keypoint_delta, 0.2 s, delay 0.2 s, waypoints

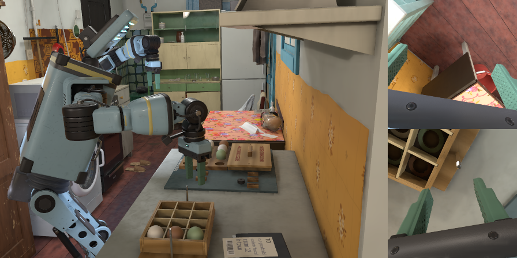R -10 425 1037, 0 100 -1, -55 1 84, 54. L -209 245 1829, 0 100 0, -42 0 91, 110. Base. Camera 540, -1 25 97, 100 3 0

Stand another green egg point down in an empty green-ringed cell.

R524500596498500500502500502 L500500500 B500500500
